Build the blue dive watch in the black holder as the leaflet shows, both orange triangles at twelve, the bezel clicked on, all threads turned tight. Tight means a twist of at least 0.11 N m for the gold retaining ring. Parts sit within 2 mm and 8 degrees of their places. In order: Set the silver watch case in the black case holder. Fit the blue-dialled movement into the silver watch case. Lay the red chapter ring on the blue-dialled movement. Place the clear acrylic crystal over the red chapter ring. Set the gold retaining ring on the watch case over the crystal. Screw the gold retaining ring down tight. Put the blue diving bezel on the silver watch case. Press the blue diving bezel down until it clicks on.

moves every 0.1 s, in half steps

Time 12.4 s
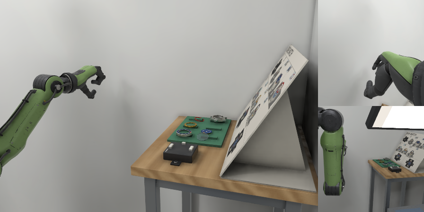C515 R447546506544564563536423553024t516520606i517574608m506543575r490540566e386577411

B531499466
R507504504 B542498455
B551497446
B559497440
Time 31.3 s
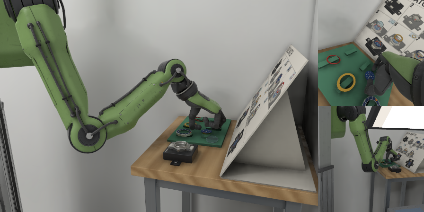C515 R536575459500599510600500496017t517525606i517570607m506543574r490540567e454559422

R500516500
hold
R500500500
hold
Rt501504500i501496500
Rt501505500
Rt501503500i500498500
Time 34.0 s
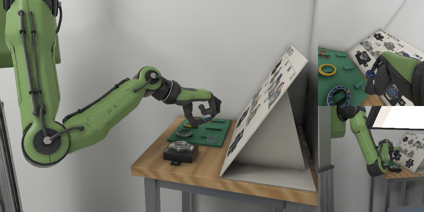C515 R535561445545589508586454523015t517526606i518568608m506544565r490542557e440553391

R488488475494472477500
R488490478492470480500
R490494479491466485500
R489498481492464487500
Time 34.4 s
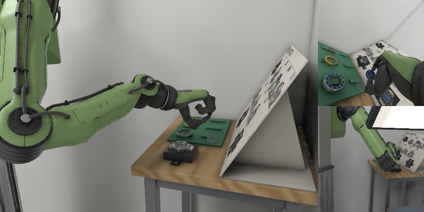C515 R533559441554583515571446544015t517526606i518568608m506544565r490542557e439538370

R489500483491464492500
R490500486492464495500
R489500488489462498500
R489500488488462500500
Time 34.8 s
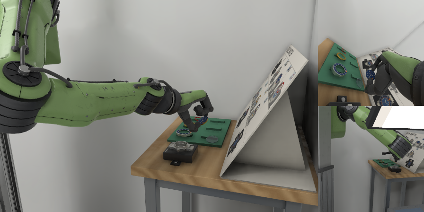C515 R530560438552582523555447565015t517526606i518568608m506544565r490542557e446519357

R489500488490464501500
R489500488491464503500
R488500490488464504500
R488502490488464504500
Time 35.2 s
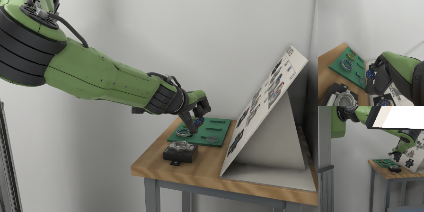C515 R528560436543585529536454581015t517526606i518568608m506544565r490542557e455500352

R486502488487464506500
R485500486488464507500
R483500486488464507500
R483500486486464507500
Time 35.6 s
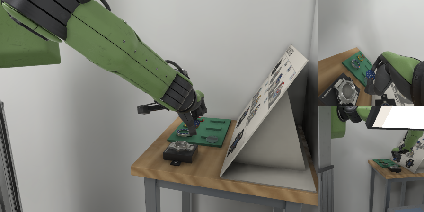C515 R524560433532589531515463591015t517526606i518568608m506544565r490542557e465485353

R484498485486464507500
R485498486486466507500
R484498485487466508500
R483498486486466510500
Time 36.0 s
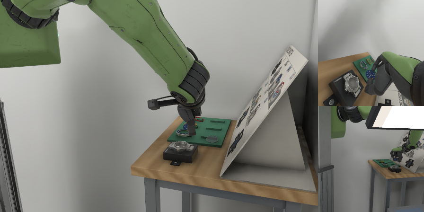C515 R520560430519594529493472596015t517526606i518568608m506544565r490542557e475473359

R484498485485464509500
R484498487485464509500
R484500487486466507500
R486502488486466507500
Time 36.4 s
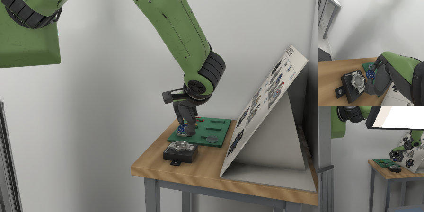C515 R516560427507597522470481594015t517526606i518568608m506544565r490542557e484463368

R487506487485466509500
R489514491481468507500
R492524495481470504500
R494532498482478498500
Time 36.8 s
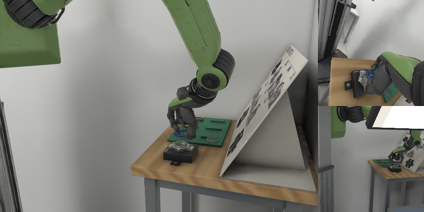C515 R514564424500600510450491586015t517526606i518568608m506544565r490542557e494458381

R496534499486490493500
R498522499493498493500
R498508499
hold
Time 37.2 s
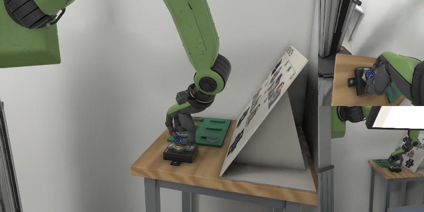C515 R514568424503600505448497585015t517526606i518568608m506544565r490542557e497459385

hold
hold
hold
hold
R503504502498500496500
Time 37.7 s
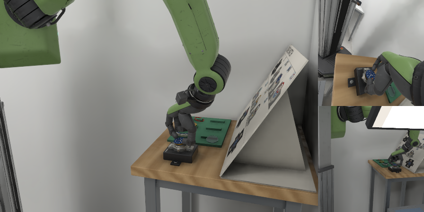C515 R514568424503600505448497585015t517526606i518568608m506544565r490542557e497459385

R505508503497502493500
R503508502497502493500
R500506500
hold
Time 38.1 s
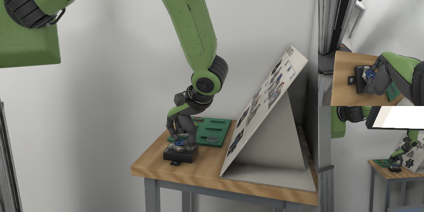C515 R515570424507600503449501586015t517526606i518568608m506544565r490542557e497459385

R496502499
R497500501
hold
hold
Rt500502499i500498499
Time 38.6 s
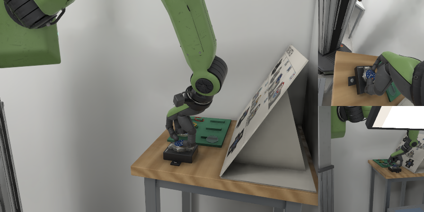C515 R514570424507600504449500586015t517526606i518568608m506544565r490542557e497459385

Rt499500500i500499500
Rt500498500i500502500
Rt500497500i500503500
Rt500497500i500503500
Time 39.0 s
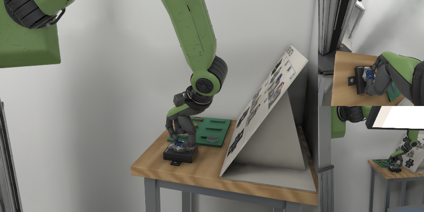C515 R514570424507600504449500586018t517524606i517570608m506544565r490542557e497459385

Rt500498500m500499503r500499503
Rm500500506r500499505
Ri499501500m500500506r500498506
R502492497502500504500m500500505r500499505
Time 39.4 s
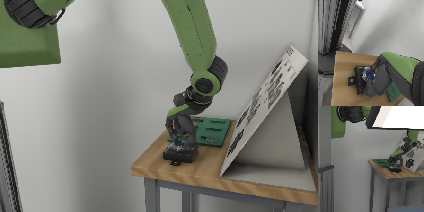C515 R514570424507600504449500586020t517523606i517571608m506544571r490540563e497459385

R505476492508500510500m500500504
R509466487511498512500r500500502
R512464479511498512500m500500501
R510474481508498510500r500500501
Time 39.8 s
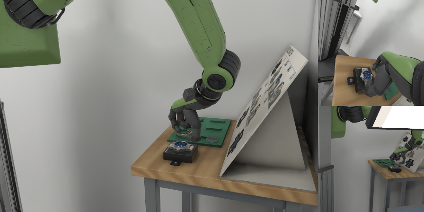C515 R516563421498599511448490585020t517522606i517572608m506544574r490540566e495459382

hold
R501496498
hold
hold
hold
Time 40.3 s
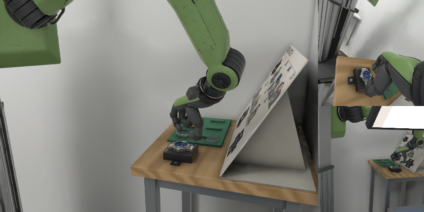C515 R516562420497599512448488585020t517522606i517572608m506544574r490540566e495459382

R502500508504514493500t500499500
R505498515509528489500
R507498519512534486500
R508498520512534486500
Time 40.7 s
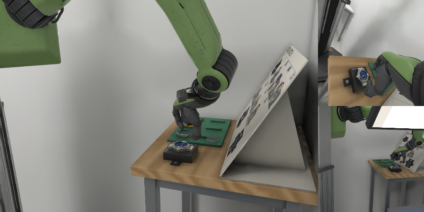C515 R518562423505598517461487591021t517522606i517572608m506544574r490540566e489460374

R510498521513534487500
R512498522512534489500
R511498524512534489500
R511498524513534487500
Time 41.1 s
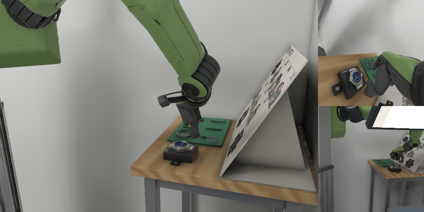C515 R520562428518596522483481597021t517521606i517572608m506544574r490540566e481466364

R511498524513534487500
R510498521512534489500
R509498523512534489500
R507498522514534490500
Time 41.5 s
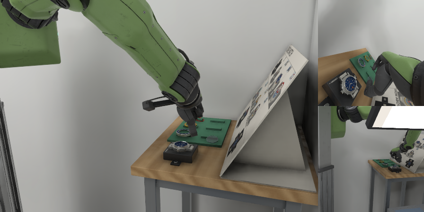C515 R523561433532592524506473596021t517521606i517572608m506544574r490540566e471477357

R504498519514534490500
R502498518514536490500
R502498518511536491500
R501498517511534491500
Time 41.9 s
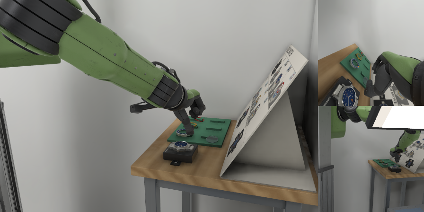C515 R524560436544587523527463589021t517521606i517572608m506544574r490540566e460492352

R499498516512534493500
R499498516512536493500
R497500515511536495500
R496500517511536495500
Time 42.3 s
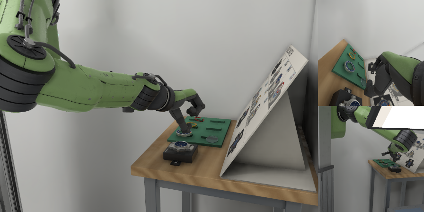C515 R525560439553583517547455576021t517521606i517572608m506544574r490540566e448512354

R497498519509536497500
R499498523509538501500
R500500529509538504500
R504500534509536508500
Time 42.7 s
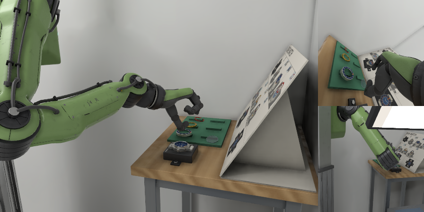C515 R524560444556582508565450557021t517521606i517572608m506544574r490540566e435538369

R509502542507534514500
R515502550507530522500
R520504561507524529500
R525504564507518533500
